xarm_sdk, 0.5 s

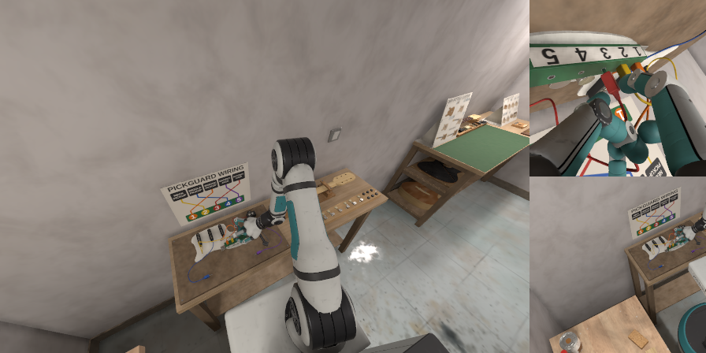R 507 103 917, 26 72 -65, 24 60 76, 38, tips 0 28 100, 15 -5 147, 16 21 108, -16 22 108, -16 -5 146. Base. Camera 20 155 1742, 69 -28 -67, -38 -93 0
arm.set_servo_cartesian([506.7, 102.8, 917.0, 130.4, -1.0, 159.5])
arm.set_gripper_position(206)
arm.move_thumb(0.0, 28.2, 99.7)
arm.move_index(15.1, -4.6, 147.1)
arm.move_middle(15.7, 21.5, 107.9)
arm.move_ring(-16.0, 21.5, 107.8)
arm.move_little(-15.5, -4.6, 146.3)
base.move(0.0, 0.0, 0.0)

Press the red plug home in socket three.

arm.set_servo_cartesian([507.5, 103.7, 921.4, 134.2, 0.2, 160.5])
arm.set_gripper_position(204)
arm.move_thumb(0.0, 28.0, 99.5)
arm.move_index(14.5, -5.0, 147.4)
arm.move_middle(15.7, 21.5, 108.1)
arm.move_ring(-16.0, 21.6, 107.9)
arm.move_little(-16.0, -4.9, 146.3)
base.move(-0.1, 0.1, 0.0)
